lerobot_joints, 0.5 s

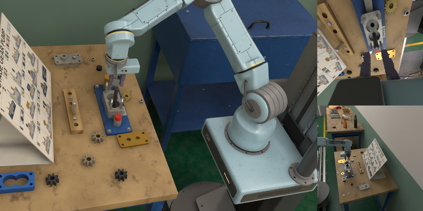R joints -113 -52 -108 103 -76 80 90, 520 -194 145, 0 0 -100, -100 1 0, 24. Torso joints 524. Camera 821 788 1071, -32 -65 -69, -94 28 17
{"j1.pos": -113.4, "j2.pos": -51.7, "j3.pos": -108.2, "j4.pos": 102.8, "j5.pos": -76.3, "j6.pos": 80.1, "j7.pos": 90.1, "grip.pos": 33, "t1.pos": 524.0}

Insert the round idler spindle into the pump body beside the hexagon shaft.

{"j1.pos": -128.9, "j2.pos": -58.2, "j3.pos": -115.2, "j4.pos": 80.5, "j5.pos": -78.7, "j6.pos": 88.2, "j7.pos": 88.8, "grip.pos": 33, "t1.pos": 524.6}
